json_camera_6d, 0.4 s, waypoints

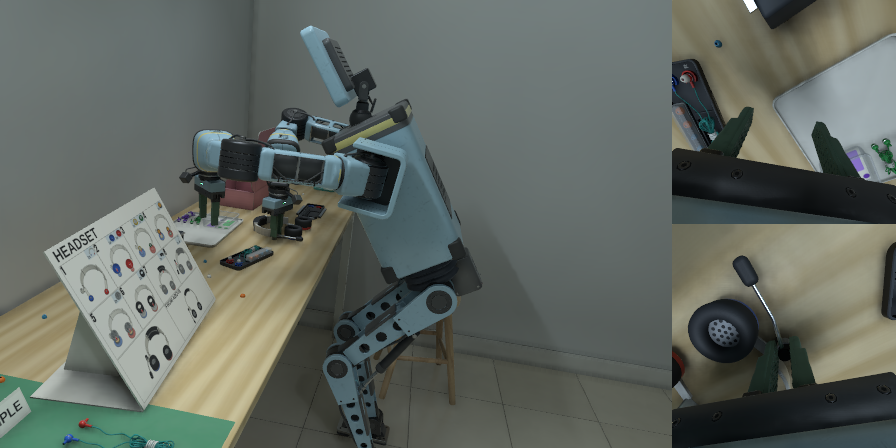R -196 28 1707, -10 95 29, -47 21 -86, 15. L -381 -19 1568, -10 95 30, -61 -29 73, 70. Base. Camera 586, 10 -95 -30
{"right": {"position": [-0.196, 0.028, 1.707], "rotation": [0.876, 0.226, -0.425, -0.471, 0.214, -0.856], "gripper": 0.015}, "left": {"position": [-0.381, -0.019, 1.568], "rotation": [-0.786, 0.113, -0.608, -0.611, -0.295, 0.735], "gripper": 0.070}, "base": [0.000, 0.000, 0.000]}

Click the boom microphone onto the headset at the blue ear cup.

{"right": {"position": [-0.195, 0.027, 1.707], "rotation": [0.876, 0.223, -0.427, -0.472, 0.215, -0.855], "gripper": 0.030}, "left": {"position": [-0.380, -0.020, 1.568], "rotation": [-0.783, 0.116, -0.611, -0.615, -0.295, 0.731], "gripper": 0.070}, "base": [-0.001, 0.000, 0.000]}
